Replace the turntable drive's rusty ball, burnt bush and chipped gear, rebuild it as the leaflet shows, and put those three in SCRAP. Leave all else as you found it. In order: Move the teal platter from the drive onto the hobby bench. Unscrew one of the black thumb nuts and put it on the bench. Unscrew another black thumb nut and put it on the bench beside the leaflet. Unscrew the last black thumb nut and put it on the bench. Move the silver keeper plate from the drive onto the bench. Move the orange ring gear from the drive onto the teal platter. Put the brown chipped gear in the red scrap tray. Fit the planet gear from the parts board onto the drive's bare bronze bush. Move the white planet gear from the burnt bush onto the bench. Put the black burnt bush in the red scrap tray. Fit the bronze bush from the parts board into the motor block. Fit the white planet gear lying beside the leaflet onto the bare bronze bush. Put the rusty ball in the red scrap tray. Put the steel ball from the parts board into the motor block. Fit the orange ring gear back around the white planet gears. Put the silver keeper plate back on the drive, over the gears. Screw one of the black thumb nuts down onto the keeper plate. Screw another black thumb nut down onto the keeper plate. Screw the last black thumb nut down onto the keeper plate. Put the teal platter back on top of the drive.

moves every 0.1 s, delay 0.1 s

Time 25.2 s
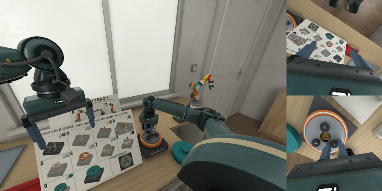C524 R508624383500600500400499508024e569569338 L447559310500600500426500433110e406520249

R500499500500440500500
R500499500500440500500
R500499500500440500500
R501499500500440500500
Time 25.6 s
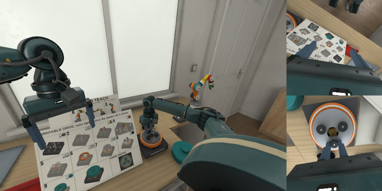C524 R508624383500600500429500430024e569569338 L447559310500600500426500433110e407520249

R501499500500439500500
R501499501501439500500
R500499501501440500500
R500499501501440500500
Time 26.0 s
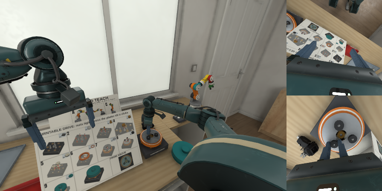C524 R508624384499600500507500400024e569568339 L447559310500600500426500433110e407520249

R501499501501440500500e501495501
R501499501501440500500
R501499501501439500500
R500499501501439500500
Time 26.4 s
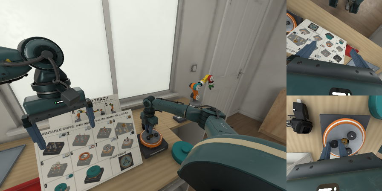C524 R508624383499600500581500441024e569567339 L448559310500600500426500433110e407520249

R500499501501440500500
R500499501501440500500
R500499501501440500500
R500499501501440500500e501494501
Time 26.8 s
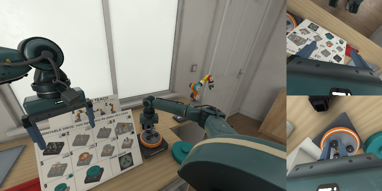C524 R508624383500600500597500523024e569566339 L447559310500600500426500433110e406520249

R500499501500443500500
R500499501500463500500
hold
hold
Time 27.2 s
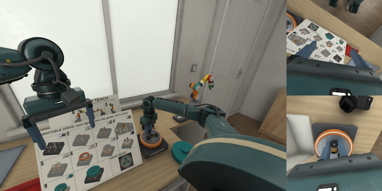C524 R508624383500600500572500570024e569565339 L447559310500600500426500433110e406520249

hold
R500499501500524501512
R500499501500548501500
R500500500500560500500
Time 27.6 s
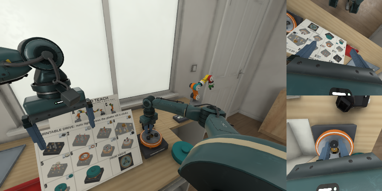C524 R509624384499600500590501543036e569565339 L447559310500600500426500433110e406520249

R500501499500560499500
R500501499500561500500
R500500500500560500500
R500500500500560500500
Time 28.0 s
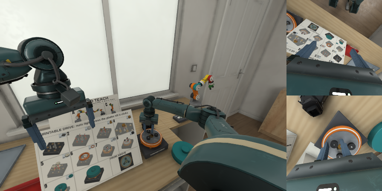C524 R509624384500600500591501460036e569567339 L447559310500600500426500433110e406520249

R500500500499560500500e499499501
R500500500499560500500
R500500500500561500500
R500501499500561500500
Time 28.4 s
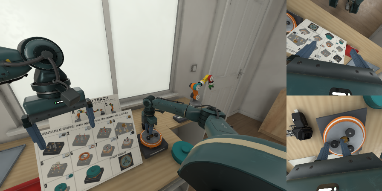C524 R508624384500600500528500404036e569567339 L447559310500600500426500433110e406520249

R500500500500560500500
R500499500500560500500
R500500500500560500500
R500500500500560500500
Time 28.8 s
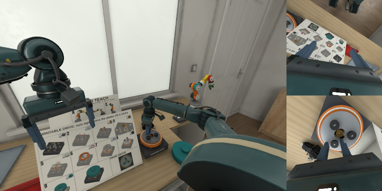C524 R509624384500600501446500416036e569568338 L447559310500600500426500433110e406520249

R500500500499561500500e500500500
R500500500499561500500
R500500500500561500500
R500501500500560500500
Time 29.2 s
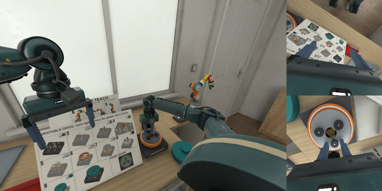C524 R509624384500600500403500476036e569568339 L447559310500600500426500433110e407520249

R500501499500556500484
R500500500500536500500
R500500500500515500500
hold
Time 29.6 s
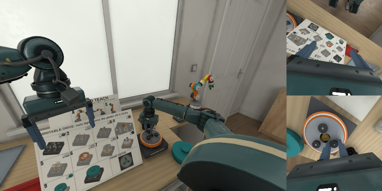C524 R508624384500600500408500540024e569570338 L447559310500600500426500433110e407520249

R500500500500496500500
R500500500500475500494
R500499500500453500500
R500499500500442500500
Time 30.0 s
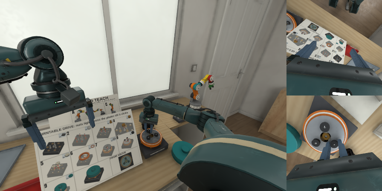C524 R508624384500600500402500518024e569570338 L447559310500600500426500433110e407520249

R500499500500440500500
R500499500500440500500e501494501
R500499500500440500500
R500499500500440500500
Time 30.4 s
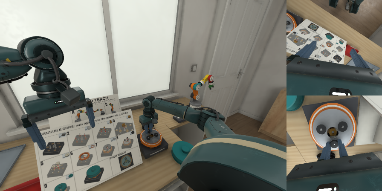C524 R508624383500600500429500430024e569568339 L448559310500600500426500433110e407520249

R501499500500439500500
R501499501500439501500
R500499501500439501500
R500499501501440500500
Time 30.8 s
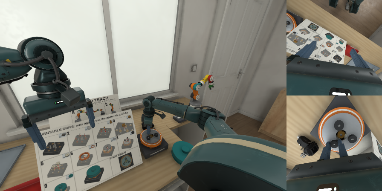C524 R508624384499600500497500400024e569568339 L447559310500600500426500433110e407520249

R501499501501440500500
R501499501501440500500
R501499501501440500500e502493501
R500499501501440500500
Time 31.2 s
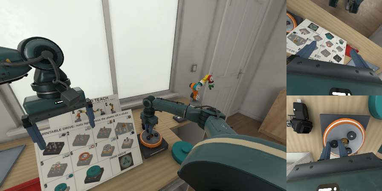C524 R508624383500600500580500441024e569566339 L447559310500600500426500433110e407520249

R500499501501440500500
R500499501501440500500
R500499501501439501500
R500499501501439501500
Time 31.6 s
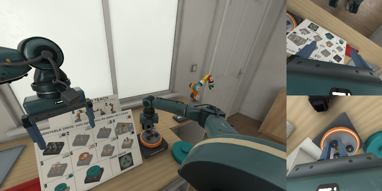C524 R508624383500600500597500523024e569565339 L447559310500600500426500433110e407520249

R500499501500444500500
R500499501500464500500
R500499501500485500500
hold
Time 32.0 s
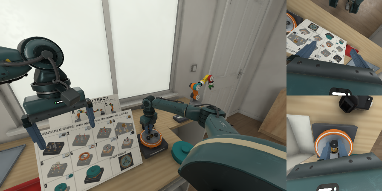C524 R508624383500600500572500570024e569565339 L447559310500600500426500433110e407520249

hold
R500499501501525501512
R500499501501549500500
R500500500500560500500
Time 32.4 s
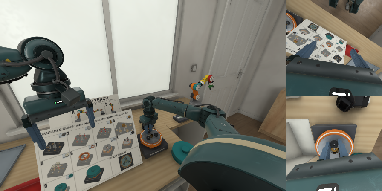C524 R509624384500600501590500543035e569565339 L447559310500600500426500433110e406520249

R499501499499560500500
R500501500500560500500e500500500
R500500500500561500500
R500500500500561500500
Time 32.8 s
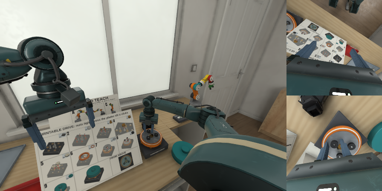C524 R508624384500600500591500459036e569566339 L447559310500600500426500433110e406520249

R500500500500560500500
R500500500500560500500
R500500499500560500500
R500500500500560500500e500500500
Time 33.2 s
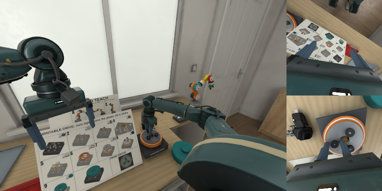C524 R508624384500600501529501404036e569567339 L447559310500600500426500433110e406520249

R500500500499560500500
R500500500499561501500
R500500499500561501500
R500500500500560500500
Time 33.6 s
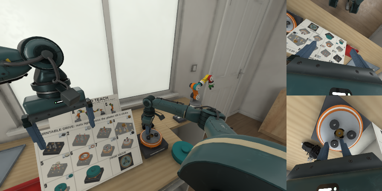C524 R508624384499600500455500411036e569568339 L447559310500600500426500433110e406520249

R500500500500560500500
R500501500499560500500
R500500500499560500500e499501500
R500499500500561500500
